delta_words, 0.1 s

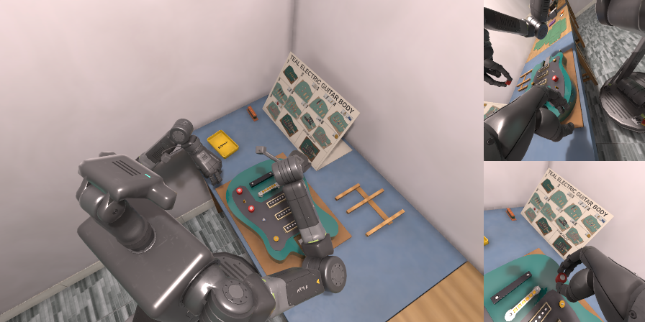R 85 888 529, -16 98 12, 61 0 79, 15, tips 15 31 124, 24 60 126, 6 61 125, -10 42 56, -22 42 50. L -204 959 549, 0 100 0, -76 0 65, 25, tips 15 -27 125, 23 -67 126, 7 -67 125, -10 -40 66, -21 -39 59. Base. Camera 1890, -7 84 54, 100 9 0

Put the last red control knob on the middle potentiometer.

R left 61 down 10 near 21 ccw 3 tipleft 1 close 15t502514496i498491497m500494497r499500501l500500500 L right 0 tipaway 0 open 1t500500500i500500500m500499500r500500500l500500500 B500500500
